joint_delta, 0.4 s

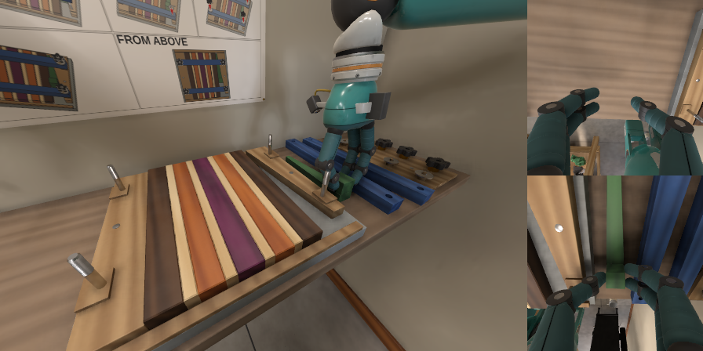R joints 64 68 -59 116 -94 92 -41, 373 -251 41, -13 -4 -99, 21 -98 1, 24, tips 0 -20 145, 12 20 146, -12 21 147. L joints 125 85 -121 127 -77 64 -28, 363 276 131, 1 -1 -100, 10 -99 1, 44, tips 0 31 145, 12 -30 147, -12 -30 146. Torso joints 477. Base. Head -22 33. Camera 191 -33 210, 78 -31 -55, -37 -93 0

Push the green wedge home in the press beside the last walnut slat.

R503502502502505503501481t500533482i500473488m500473488 L500500500500500500500501t500500500i500500500m500500500 B500500500
